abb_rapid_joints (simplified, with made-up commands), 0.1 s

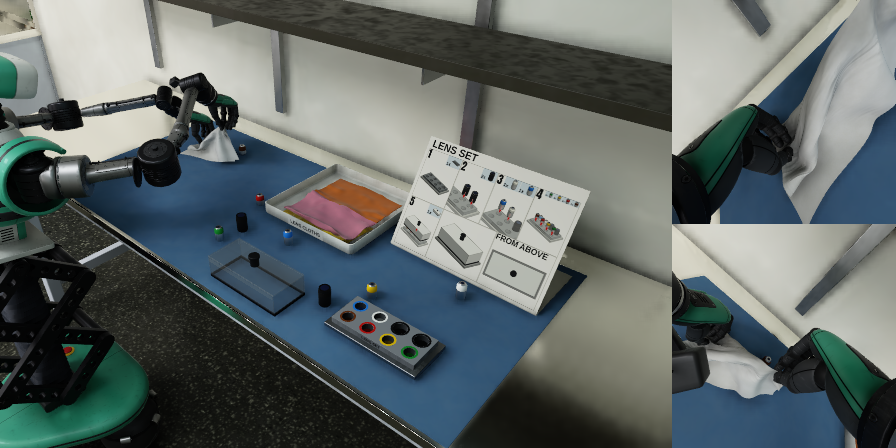R joints 101 42 -75 83 -111 68 -148, 668 -166 137, 10 6 -99, 98 18 11, 0, tips 16 39 125, 20 52 126, 4 51 126, -13 47 122, -28 49 109. L joints 87 10 -68 62 45 -69 42, 691 -18 17, 4 -2 -100, -99 16 -5, 6, tips 16 -41 122, 21 -61 124, 4 -62 124, -13 -59 122, -28 -61 109. Torso joints 209. Base. Camera -373 -1602 906, 62 56 -55, 67 -74 0
T_ROB_R: MoveAbsJ [101.5,42.4,-74.9,83.5,-111.0,67.8,-147.6], v10, fine, tool0;
T_ROB_R: g_MoveTo 0.0;
T_ROB_R: Set_thumb [15.5,39.1,125.3];
T_ROB_R: Set_index [20.4,52.0,125.9];
T_ROB_R: Set_middle [3.8,50.6,126.4];
T_ROB_R: Set_ring [-12.5,46.8,121.7];
T_ROB_R: Set_little [-28.0,48.6,109.2];
T_ROB_L: MoveAbsJ [86.7,9.5,-68.5,62.3,44.5,-69.3,41.9], v10, fine, tool0;
T_ROB_L: g_MoveTo 5.5;
T_ROB_L: Set_thumb [15.6,-40.5,122.0];
T_ROB_L: Set_index [20.9,-60.6,124.4];
T_ROB_L: Set_middle [4.1,-61.6,124.1];
T_ROB_L: Set_ring [-12.5,-59.2,121.7];
T_ROB_L: Set_little [-27.5,-61.2,109.5];
Set_torso [208.6];
Set_base [0.0,0.0,0.0];

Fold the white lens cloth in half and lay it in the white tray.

T_ROB_R: Set_thumb [16.6,60.7,116.7];
T_ROB_R: Set_index [19.7,40.1,121.1];
T_ROB_R: Set_middle [4.2,44.3,122.7];
T_ROB_R: Set_little [-28.0,48.5,109.2];
T_ROB_L: MoveAbsJ [86.8,9.5,-68.4,62.2,44.6,-69.4,41.8], v20, fine, tool0;
T_ROB_L: g_MoveTo 4.5;
T_ROB_L: Set_thumb [15.6,-41.3,122.1];
T_ROB_L: Set_index [20.8,-60.2,124.3];
T_ROB_L: Set_middle [4.1,-61.0,124.1];
T_ROB_L: Set_ring [-12.5,-58.5,121.7];
T_ROB_L: Set_little [-27.5,-60.2,109.5];
